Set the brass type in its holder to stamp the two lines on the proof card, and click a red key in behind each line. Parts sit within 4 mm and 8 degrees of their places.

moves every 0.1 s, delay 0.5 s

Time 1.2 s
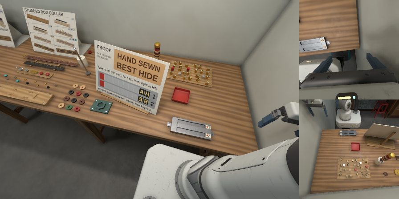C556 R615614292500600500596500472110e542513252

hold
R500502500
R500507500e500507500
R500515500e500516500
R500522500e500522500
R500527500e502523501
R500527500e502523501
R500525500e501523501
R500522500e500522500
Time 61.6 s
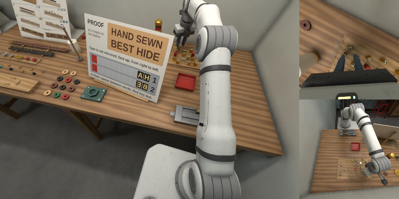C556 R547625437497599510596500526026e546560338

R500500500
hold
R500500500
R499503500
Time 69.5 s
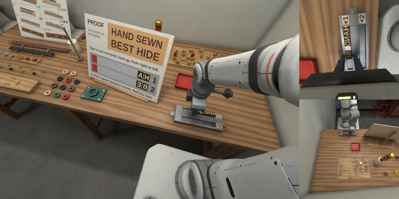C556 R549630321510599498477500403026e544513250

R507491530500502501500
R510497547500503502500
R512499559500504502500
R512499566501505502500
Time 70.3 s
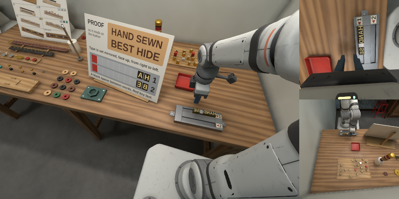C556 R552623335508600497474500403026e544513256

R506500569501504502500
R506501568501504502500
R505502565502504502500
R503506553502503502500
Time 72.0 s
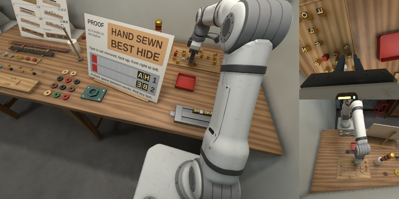C556 R560628404500600500460500408026e551536317

R500503500
hold
hold
hold
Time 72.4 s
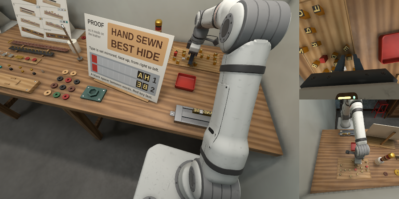C556 R560631404500600500460500408026e551537318

R500499500500500500484
hold
hold
hold
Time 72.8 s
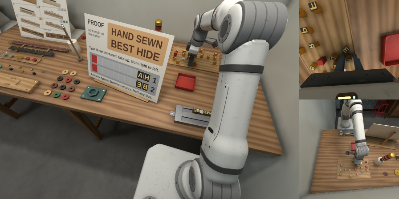C556 R560634404500600500460500408026e551538319

hold
hold
R500496500500500500493
R500488500
R500478499
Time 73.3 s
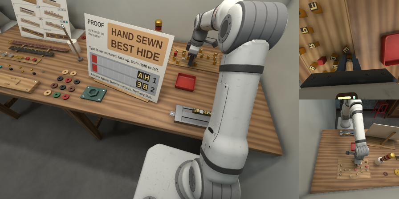C556 R560633404500600500460500408017e551538319

R500468499
R499469497500497500500
R498480494500493500500
R497492486500484500500
R496498478500474500500
R494499468500464500500
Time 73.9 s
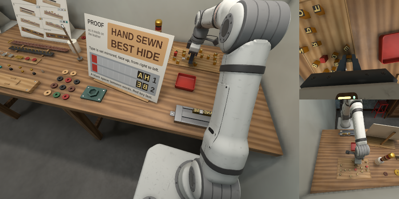C556 R560631404500600500460500408017e551536317

R492499461500455500500
R492499456500449500500
R491499453500446500500
R491500452499445500500
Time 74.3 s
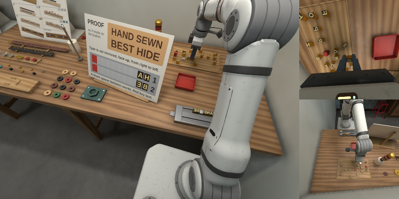C556 R559621401500600500471500404017e550533313

R491500453499445499500
R491500453500445500500
R491499453500445500500
R491499453499445500500
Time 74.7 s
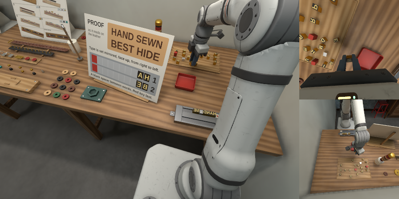C556 R556620387500600501529501404017e548525301

R491500453499445500500
R491500453499445500500
R491500453500445500500
R491499454500446500500
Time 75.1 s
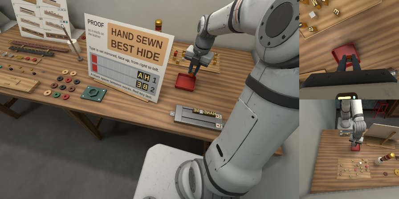C556 R552620367500600501588500452017e546518284

R491500455500447500500
R492500459499451500500
R493500465499459500500
R495501474499469500500
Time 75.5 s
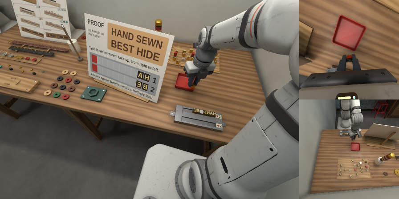C556 R549620348500600500596500527017e545514268

R497503483500480500500
R499508491500489500500
R499513497
R500514499
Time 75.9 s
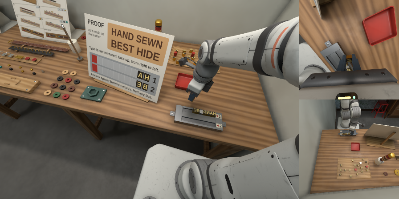C556 R545620330500600500553500585017e544513250

R500511501
R500506500
hold
hold
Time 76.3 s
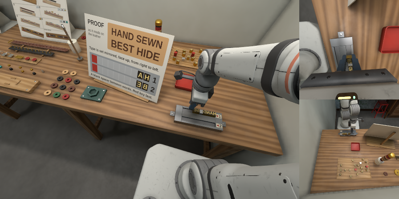C556 R544622322500600500523500597017e544513243

hold
hold
R502502500
R503504500
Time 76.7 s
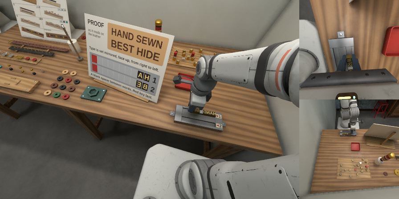C556 R544627322500600500522500597017e544513246

R502506500
R501506500
R501507500
R501506500
R502504500
